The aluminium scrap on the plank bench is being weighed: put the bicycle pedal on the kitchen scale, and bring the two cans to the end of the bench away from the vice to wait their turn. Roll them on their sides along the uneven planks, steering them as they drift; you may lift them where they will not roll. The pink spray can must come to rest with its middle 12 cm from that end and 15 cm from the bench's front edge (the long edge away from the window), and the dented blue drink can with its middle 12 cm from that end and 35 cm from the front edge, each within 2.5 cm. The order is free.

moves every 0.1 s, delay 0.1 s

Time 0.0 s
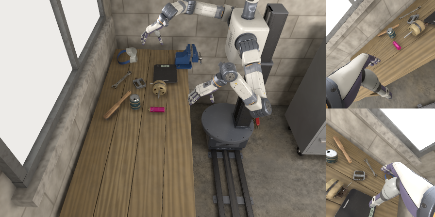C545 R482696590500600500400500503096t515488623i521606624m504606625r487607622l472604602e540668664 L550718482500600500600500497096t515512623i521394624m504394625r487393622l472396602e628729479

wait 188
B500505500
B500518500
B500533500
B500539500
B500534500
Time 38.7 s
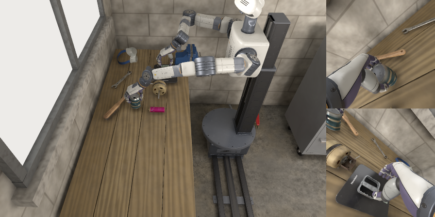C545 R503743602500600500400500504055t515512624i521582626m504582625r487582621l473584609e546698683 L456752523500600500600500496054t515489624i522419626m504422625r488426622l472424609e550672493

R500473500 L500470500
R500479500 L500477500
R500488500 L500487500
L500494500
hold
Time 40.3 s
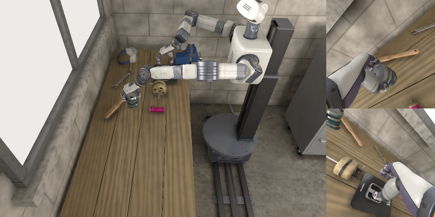C545 R502732586500600499400500506055t515512625i521582626m504582625r487582621l473584609e548692668 L453740509500600500600500494054t515489624i522419626m504422625r488426622l472424609e550667476

B498556489
B498560488
B497564487
B496566487
L500500499 B496568487
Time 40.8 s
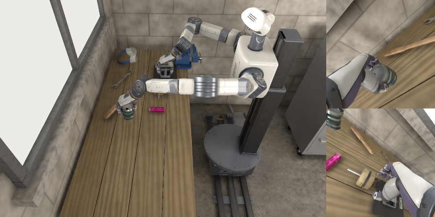C545 R502732559500600500401500511055t515512624i521582626m504582625r487582621l473584609e551692640 L449740484500600500599500489054t515489624i521419625m504422625r488426622l472424609e545667449

B495570487
B493571486
B493571486
B493571486
B491570486
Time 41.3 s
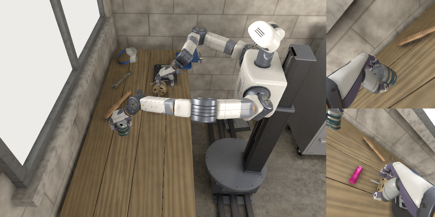C545 R502732527500600500401500516055t515512624i521582626m504582625r487582621l473584609e555692606 L445740455500600500599500484054t515489624i521419625m504422625r488426622l472424609e539667415

B491568487
B491565488
B491561488
B491557488
B490554489
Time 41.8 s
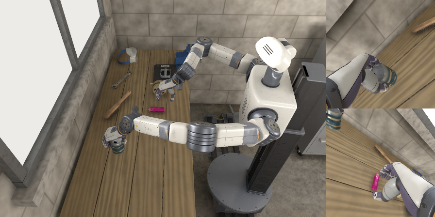C545 R502732497500600500402500521055t515512624i521582626m504582625r487582621l473584609e559692572 L442740428500600500598500479054t515489624i521419625m504422625r488426622l472424609e533667383

B491549491
B492544491
B493538492
B494532494
B495525495
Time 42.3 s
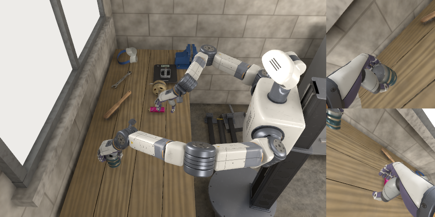C545 R503732477500600500403500524055t515512624i521582626m504582625r487582621l473584609e562692549 L440740410500600500597500476054t515489624i521419625m504422625r488426622l472424609e529667360

B496518496
B497512498
B499506499
hold
hold
